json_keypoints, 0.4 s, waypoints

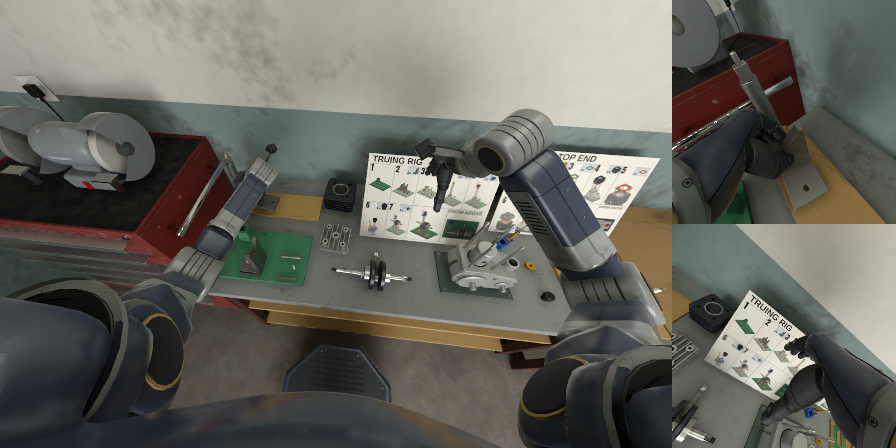R 511 -185 328, 0 0 -100, 100 0 0, 96, tips 15 -12 123, 21 106 124, 4 106 125, -13 107 122, -28 104 102. L 659 369 111, 34 -1 -94, -23 -97 -7, 7, tips 16 -36 124, 20 -58 125, 3 -57 125, -13 -56 121, -28 -54 110. Base. Camera 109 9 727, 56 6 -83, 11 -99 0
{"right": {"points": [512.0, -185.1, 447.9, 453.5, -185.1, 328.1, 569.5, -185.1, 327.6], "thumb": [14.9, -12.0, 123.1], "index": [21.1, 105.6, 124.2], "middle": [3.9, 106.3, 125.3], "ring": [-12.6, 106.7, 121.6], "little": [-28.2, 104.4, 102.2]}, "left": {"points": [617.7, 370.3, 223.9, 655.9, 355.5, 110.3, 661.9, 381.5, 112.1], "thumb": [15.5, -35.8, 123.8], "index": [20.1, -57.9, 125.2], "middle": [2.8, -57.1, 124.9], "ring": [-12.7, -56.4, 120.8], "little": [-27.8, -54.0, 109.6]}, "base": [0.0, 0.0, 0.000]}

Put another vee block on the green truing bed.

{"right": {"points": [509.7, -186.1, 448.5, 451.5, -185.9, 328.6, 567.5, -185.8, 328.5]}, "left": {"points": [498.5, 305.0, 295.2, 538.3, 295.5, 182.0, 541.9, 315.2, 183.3], "thumb": [19.4, -69.7, 105.8], "index": [20.0, -37.5, 116.0], "middle": [4.6, -46.5, 119.9], "ring": [-12.6, -55.1, 120.7], "little": [-27.7, -53.9, 109.6]}}
